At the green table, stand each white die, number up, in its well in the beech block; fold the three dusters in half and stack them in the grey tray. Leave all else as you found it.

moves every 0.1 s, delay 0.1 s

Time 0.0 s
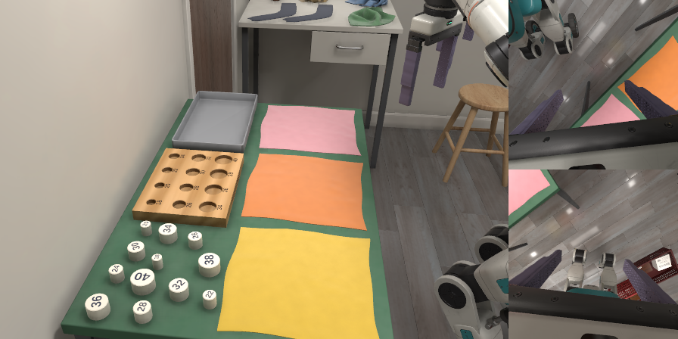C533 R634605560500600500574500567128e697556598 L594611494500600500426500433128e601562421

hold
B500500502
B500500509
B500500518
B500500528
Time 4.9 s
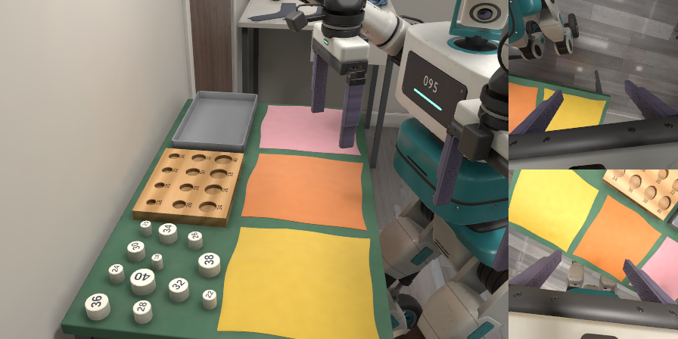C533 R537605446500600500477500597128e534556519 L576611379500600500523500403128e642562350

L498500501 B500500459
R499500501 B501500448
B501500438
R500500501 B501500432
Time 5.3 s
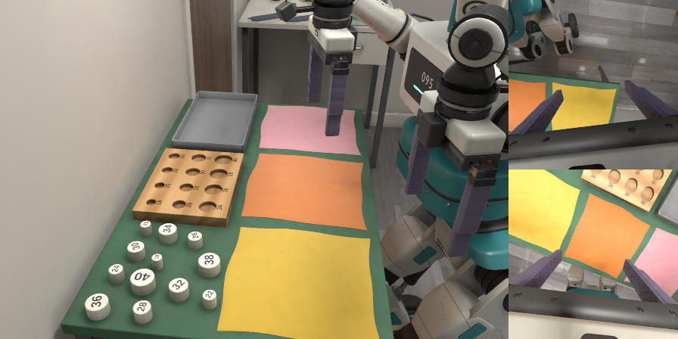C533 R533605460500600500492500600128e541556533 L561611388500600500508500400128e622561349

B500500428
B500500428
L500500500 B500500430
B500500435
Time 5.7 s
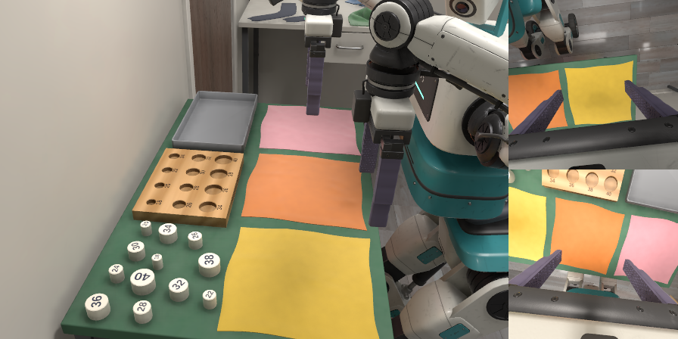C533 R531605481500600500514500599128e555556550 L543611404500600500486500401128e594561352

B500500442
B500500452
B500500465
B500500479
